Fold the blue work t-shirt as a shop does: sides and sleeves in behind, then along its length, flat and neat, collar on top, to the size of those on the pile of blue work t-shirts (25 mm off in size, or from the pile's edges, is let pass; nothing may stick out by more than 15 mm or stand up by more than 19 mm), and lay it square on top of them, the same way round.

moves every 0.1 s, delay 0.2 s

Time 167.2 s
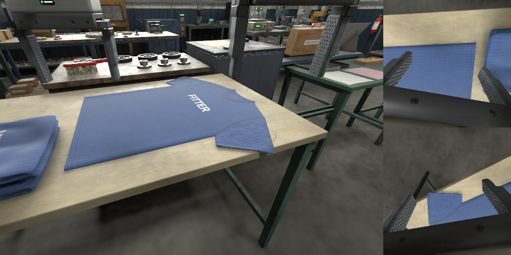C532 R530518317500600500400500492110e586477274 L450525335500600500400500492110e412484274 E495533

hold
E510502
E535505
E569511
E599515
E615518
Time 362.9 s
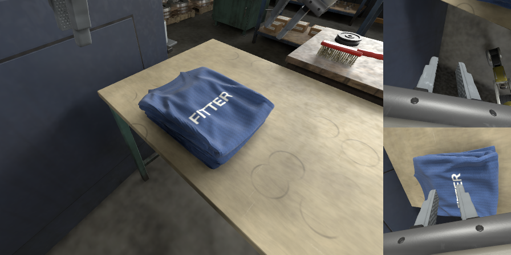C548 R550543368472591530565541436030e601511291 L455528325470594516573533440031e408482282 E500549

R523500491500505500500 B500500524
R524500490499504500500 L500500500 B500500524
R523500489499505500500 L499500500 B500500524
R523500489500505500500 B500500524
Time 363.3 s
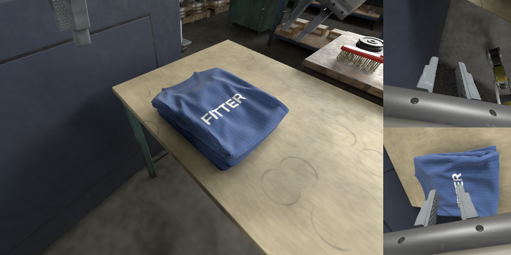C548 R560543364474591532561541432030e607512285 L455528325470594516573533440031e408482282 E500549

R524500488500505500500 B500500524
R523500488500505500500 B500500525
R523500488500505500500 L500500500500499500500 B500500525
R523500487500505500500 B500500525
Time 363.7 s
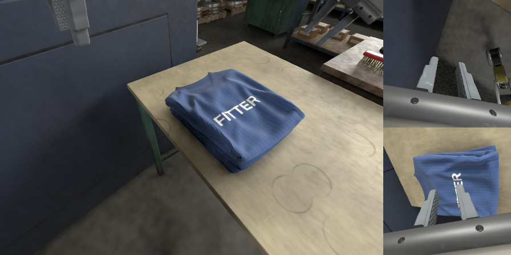C548 R570543359477591533555541427030e614513279 L454528325470594516573533440031e407482282 E500549

R523500486500505500500 B500500525
R523500486500505500500 B500500525
R523500485500505500500 B500500524
R522500484500505500500 B500500524
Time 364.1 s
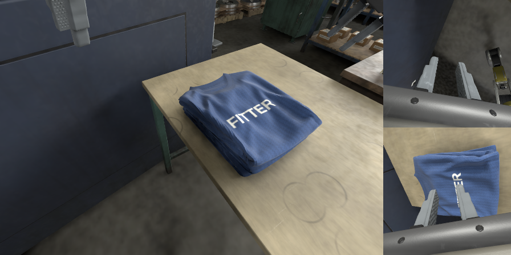C548 R580543353479591535549541423030e619515271 L454528325470594516574533441031e407482282 E500549

R522500484500505500500 B500500525
R521500485499505500500 B500500525
R520500485499505500500 B500500524
R520500484500505500500 B500500524
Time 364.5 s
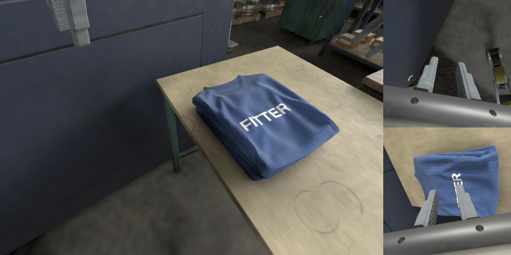C548 R590543346482591537543541420030e623518262 L454528325470594516573533441031e407482282 E500549

R521500483500505500500 B500500524
R520500483500504500500 B500500524
R519500483500504500500 B500500524
R518500482500505500500 L501500500 B500500523
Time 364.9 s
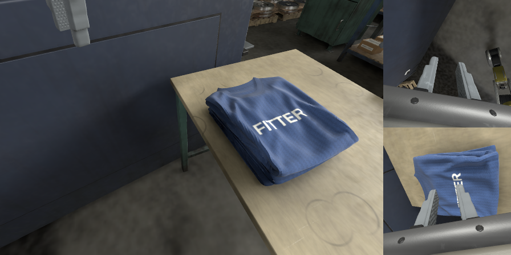C548 R599543339485591538537541416030e626521254 L454528325470594516573533441031e407482282 E500549

R518500482500505500500 B500500523
R518500482500505500500 B500500522
R517500482499505500500 L501500501500501500500 B500500522
R517500482499504500500 B500500522
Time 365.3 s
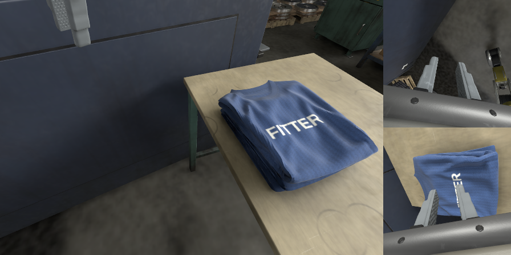C548 R607543331487591539531541414030e628524246 L455528325470594516573533441031e408482282 E500549

R516500483500504500500 B500500521
R515500482500505500500 B500500520
R515500482500505500500 L501500500 B500500520
R514500483500504499500 B500500520
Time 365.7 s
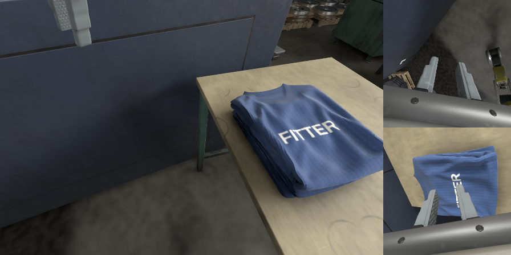C548 R615543323490591539525541412030e629527238 L455528325470594516573533440031e408482282 E500549

R513500483500504499500 B500500519
R513500483500504500500e499508487 L501500500 B500500519
R512500483500504500500e498509489 B500500518
R511500484499503500500e499508489 L501499501 B500500517
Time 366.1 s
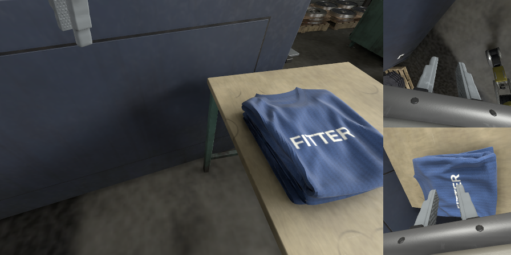C548 R621543315494591540519541411030e629529231 L455528325470594516573533440031e408482282 E500549

R511500484500503500500e498507490 L501500501500501500500 B500500516
R511501484500504500500 B500500516
R510501485500504500500 L501500500 B500500516
R509500486499503500500 B500500515
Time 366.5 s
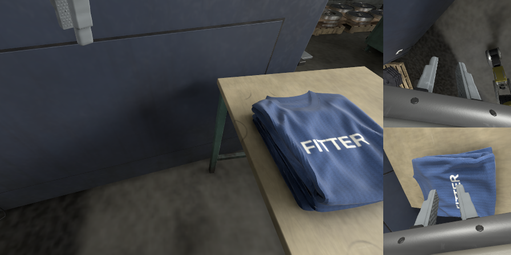C548 R626543308496591540514541410030e628533226 L456528326470594516573533440031e408481282 E500549

R508500486500503500500 L501500501 B500500514
R508500486500503500500 L502500501 B500500513
R508500487500503500500 B500500512
R508500488500503500500 L502500501500501500500 B500500511
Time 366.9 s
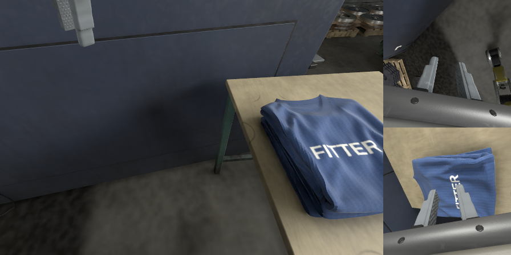C548 R630543301498591541509541409030e627536221 L456528326471594516572533440031e409482283 E500549

R507500488500502500500 B500500510
R506500489500502500500 L501500500 B500500510
R505500490500502500500 L501500500 B500500509
R504500491499502500500 B500500508
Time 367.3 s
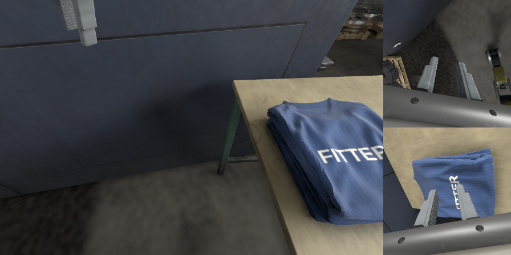C548 R634543296499591541505541409030e626538217 L457528326471594516572533439031e409481283 E500549

R504501492499502500500 L502500501 B500500507
R504500492500502500500 B500500507
R504500493e499505499 L501500500500501500500 B500500506
R503500494500501500500 L501500500 B500500504
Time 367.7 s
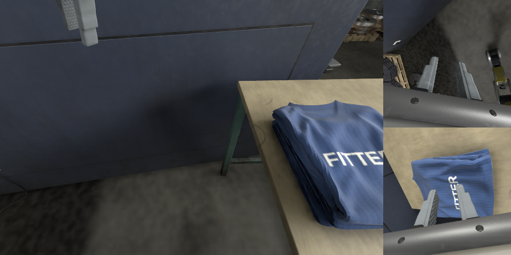C548 R636543292501592540502540408030e625539215 L457528326471594517572533439031e410481283 E500549

R503500494500502500500 L502499501 B500500503
R503500495 L502499501 B500500503
R502500497
R501500498 L501501501500501500500 B500500501
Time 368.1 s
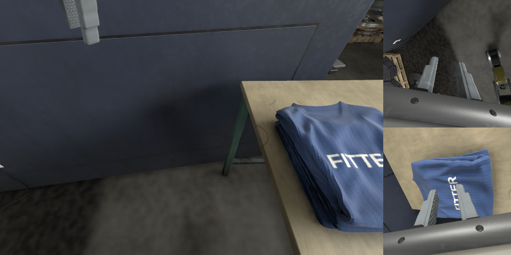C548 R637542289502591541500541409030e625541214 L458527327471594517571533438031e410481283 E500549

R497500504500499500500
R496500506 L501500500 B501500500
R498500501 L501500501 B503500500
R500500496 B504500500
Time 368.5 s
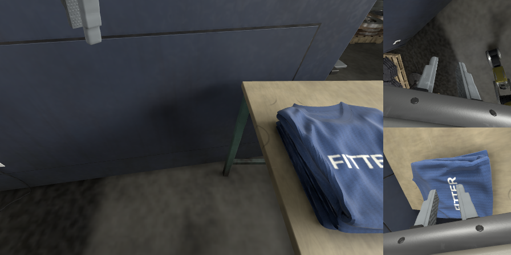C548 R637543288501591541500541409030e625541214 L458528327471594517571533438031e411481284 E500549

R500500494 B505500500
R500500493 L500500499 B507500500
R500500492 B508500500
R500500492 B509500500
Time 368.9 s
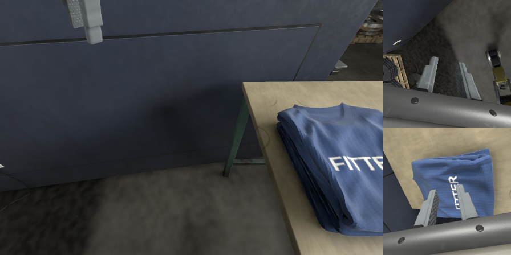C548 R637543287501591541501541409030e624541213 L459528327471594517571533438031e411481284 E500549

R500500490 B510500500
R500500489 B511500500
R500500488 B512500500
R500500487e496508494 B514500500
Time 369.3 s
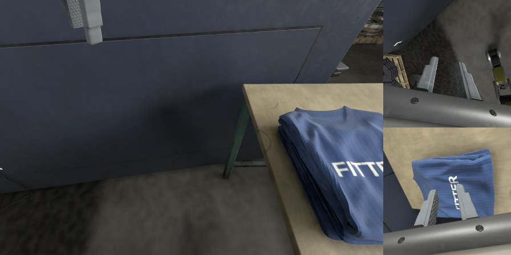C548 R637542284501591541501541409030e623542211 L459528327471594517571533438031e411481284 E500549

R500500486e496508495 B514500501
R500501486 B515500501
R500500484 L500500500 B515500500
R500500484 B516500500
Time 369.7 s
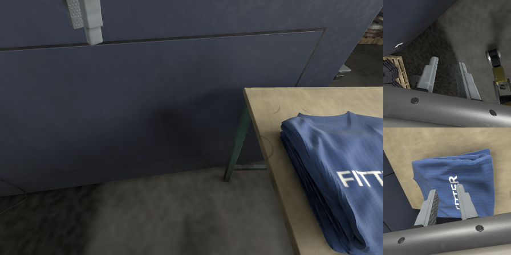C548 R637543278501591541501541409030e622545208 L459528327471594517571533438031e411481284 E500549

R500500484 B516500500
R500500484e493499485 B516500500
R500500484e493497485 B516500500
R500500484e493499487 B517500500
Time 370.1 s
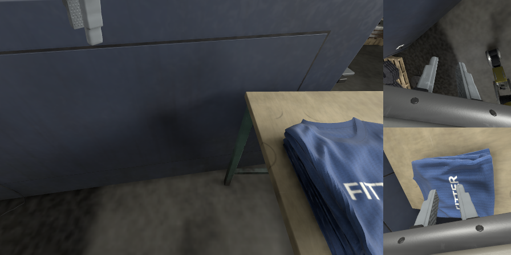C548 R637543271501591541501541409030e619547204 L459528327471594517571533438031e411481284 E500549

R500500484e492500486 B517500500
R500500484e492499486 B516500500
R500500484e492499487 B515500500
R500500485e492499488 B515500500
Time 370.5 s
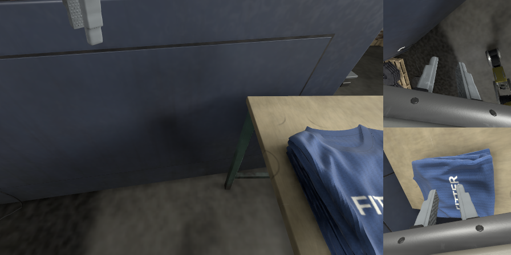C548 R637543264501591541501541409030e616546197 L459528327471594517571533438031e411481284 E500549

R500500486e492499489 B515500500
R500500486e492500489 B514500500
R500501487e492499489 B513500500
R500500488e494499492 B512500500
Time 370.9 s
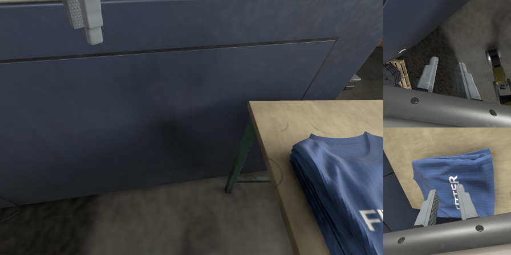C548 R637543257501591541501541409030e612546192 L459528327471594517571533438031e411481284 E500549

R500500489e493499491 B511500500
R500500490 B510500500
R500500491 B509500500
R500500492 B508500500
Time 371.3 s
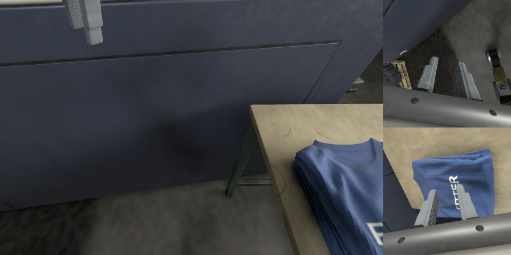C548 R637543251501591541501541409030e609546188 L459528327471594517571533438031e411481284 E500549

R500500494 B507500500
R500500495e496497495 B505500500
R500500496 B504500500
R500500497
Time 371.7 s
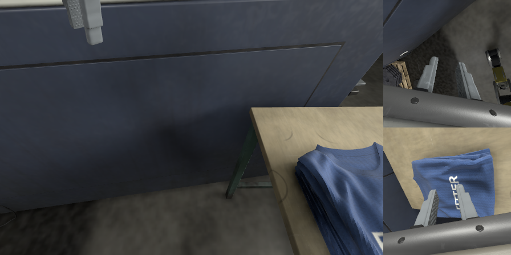C548 R637543248501591541501541409030e607546186 L459528327471594517571533438031e411481284 E500549

hold
R501500499
B501500499
R500500501 L501500501 B501500497
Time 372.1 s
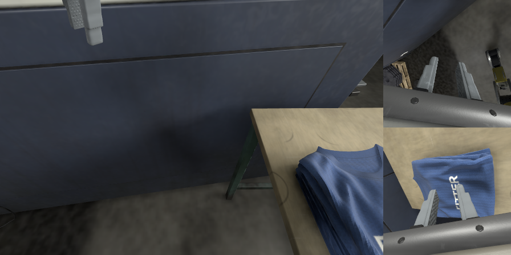C548 R637543247501591541501541409030e606545185 L459528327471594517571533438031e411481284 E500549

R499500502 L502500501500501500500 B500500496
R499500502500499500500 L502500500 B500500495
R499500503 L502500500 B500500493
R499500506500499500500 L502500502 B500500492
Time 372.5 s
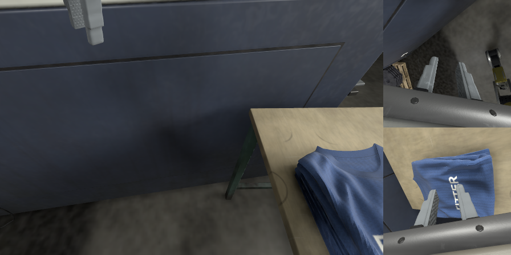C548 R637543247501591541501541409030e606545185 L459528327471594517570533437031e411481284 E500549

R499500507500498500500 L503500501500501500500 B500500491
R499500507 L502500500 B500500490
R499500508500498500500 L502500501 B500500488
R498500510500498500500 L502500501 B500500487
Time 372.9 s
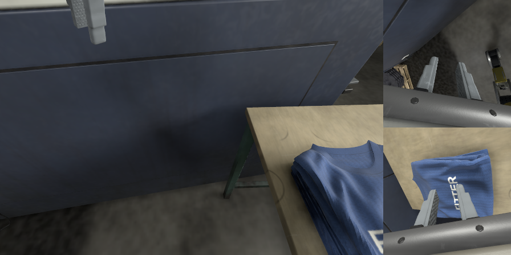C548 R636543249500591541503541409030e607545186 L460528327471594518570533437031e412481285 E500549

R498500511500498500500 L502500501 B500500486
R497500512500497500500 L501500501500501500500 B500500486
R496500513500497500500 L501500500 B500500485
R496500515500497500500 L502500500 B500500483
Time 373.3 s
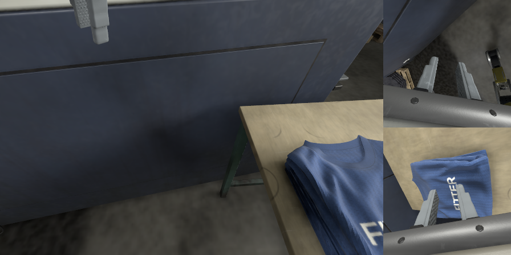C548 R635543253499591541505541409030e609544187 L461528328471594518570533436031e413481285 E500549

R496500515500497500500 L502500501 B500500482
R496500515500497500500e508499510 L502500501 B500500482
R495500516500497500500 B500500481
R495500517500496500500 L501500500500501500500 B500500480
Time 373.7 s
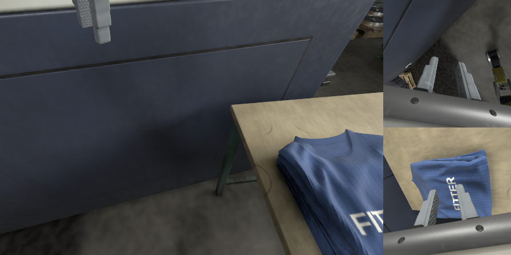C548 R634543260497591540510540409030e612542190 L462528328471594518569533436031e413481285 E500549

R495500518500496500500 L502500501 B500500479
R494500519500496500500 B500500479
R493500519500496500500 B500500478
R493500520501496500500 L501500500 B500500477
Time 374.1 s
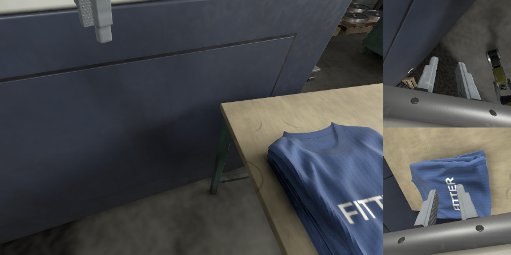C548 R632543267495592540515540410030e616540195 L462528328471594518568533435031e414481286 E500549

R492500520501496500500e508498514 B500500477
R492500520500495500500 L501500500 B500500477
R491500521500495500500 B500500477
R490500521500495501500 L501500500500501500500 B500500476
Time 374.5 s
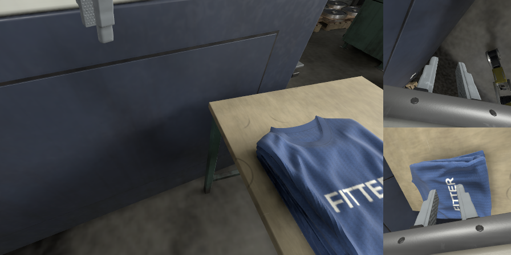C548 R628543276493591540520541411030e619539200 L463528328471594518568533435031e414481286 E500549

R490500520500495500500 L501500500 B500500475
R490500520500496500500 L501500501 B500500475
R489500521500495500500 B500500476
R489499522500495500500 L500500500 B500500476
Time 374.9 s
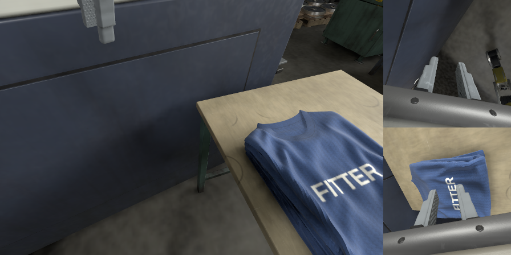C548 R624543285489592539527540413030e623536206 L463528328472594518568533435031e414481286 E500549

R488500521500495500500 B500500476
R488500520501495500500 B500500476
R487500520501495500500 B500500476
R487500520500495500500 B500500476
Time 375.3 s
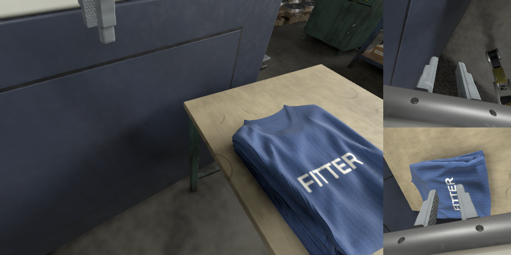C548 R619543295487592538534540415030e626533214 L463528328472594518568533435031e414481286 E500549

R487500519500495500500 B500500476
R487500519500496500500 L499500500 B500500477
R486500519500496500500 B500500478
R486500518500495500500 L499500500 B500500478
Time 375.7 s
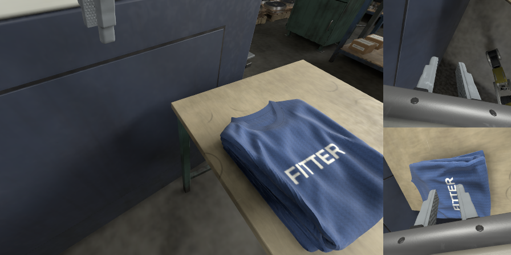C548 R613543303484591537540540418030e628530221 L463528328472594518568533435031e414481286 E500549

R487500517500495500500 B500500478
R487500517500496500500 B500500479
R486500516501496500500 L499500499500499500500 B500500480
R486500515501496500500 L498500499 B500500481
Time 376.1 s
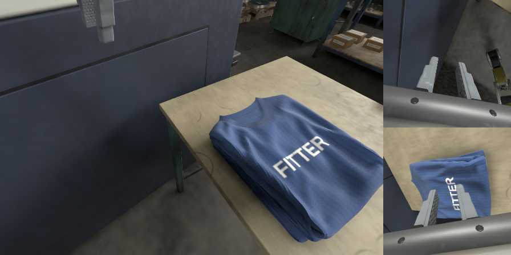C548 R607543311481592535546540421030e629528230 L463528328472594518568533435031e414481286 E500549

R486499515500496500500 B500500481
R487500514500496500500 L499500500 B500500482
R488500513500496500500 L499500500 B500500483
R488500512500496500500 L498500499 B500500484
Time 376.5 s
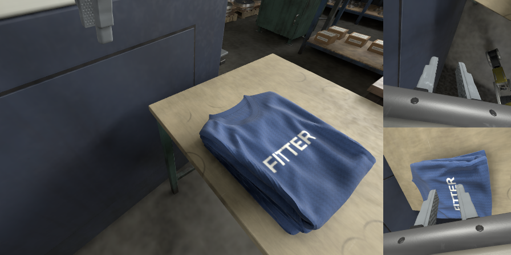C548 R601543318479591535551540424030e629526238 L462528328471594518568533435031e414481286 E500549

R488500512500496500500 L498500499500499500500 B500500485
R488500511500497501500 L498500500 B500500486
R489500510500497501500 L498500500 B500500487
R490500509500497500500 L498500499 B500500489
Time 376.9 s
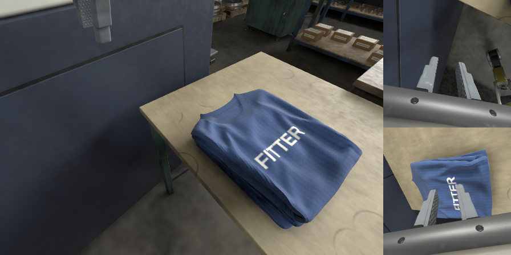C548 R596543324477592533555540427030e629525245 L462528328471594518569533436031e413481285 E500549

R490500509 L498500499500499500500 B500500490
R491500508500498500500 L498500499 B500500491
R492500506500497500500 B500500492
R493500505 L498500499 B500500493
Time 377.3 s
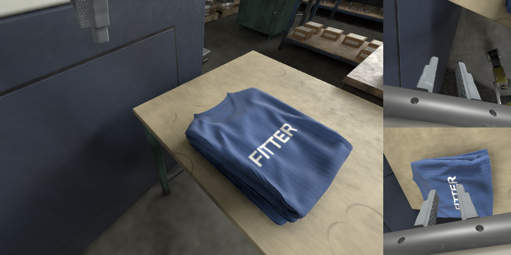C548 R591543328475591532558540429030e628524250 L461528328471594518569533436031e413481285 E500549

R494500505500499500500 B500500494
R495500505500499500500e498496505 L498500500 B500500495
R496500504500499500500 L498500499500499500500 B500500497
R496499503501499500500 L498500499 B500500498
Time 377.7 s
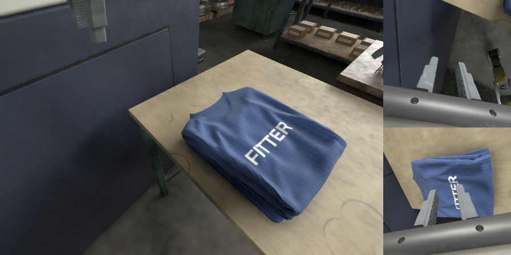C548 R588543331474591531560540431030e627524253 L460528327471594518570533436031e412481285 E500549

R497500502 L498500499
R498500502500499500500 L498501499
R498500502 L498500500500499500500
L499500500
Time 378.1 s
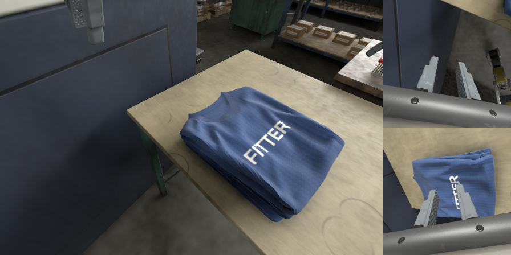C548 R586543332474591531561541432030e626523255 L459528327471594517570533437031e411481284 E500549

hold
L500500500
hold
hold
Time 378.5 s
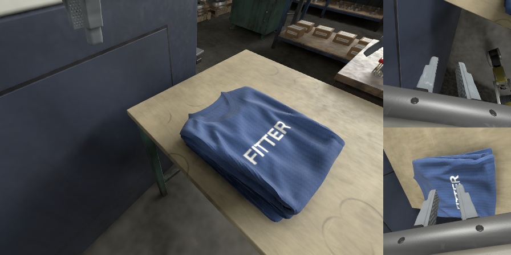C548 R586543333474591531562541432030e626523255 L459528327471594517571533438031e411481284 E500549

R499500501500500500503 L501501500
R495502504500500499500 L505504501499500499500
R490504509499500497500 L509507502499501498504
R486505512498501496500 L512510504498501497500
R483506514498501496505 L514512504498501496503
R482508515499501496500 L516514504498501495500
